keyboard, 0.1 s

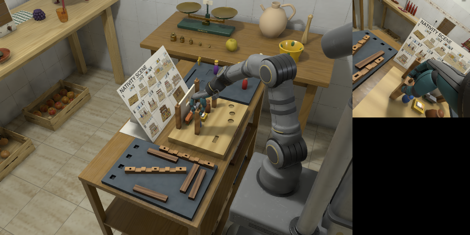R 49 884 1014, -10 97 -22, -88 2 48, 17, tips 13 22 105, 18 51 106, 3 52 106. Base. Camera 1052, -3 67 74, 100 5 0

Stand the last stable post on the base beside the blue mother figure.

> x15
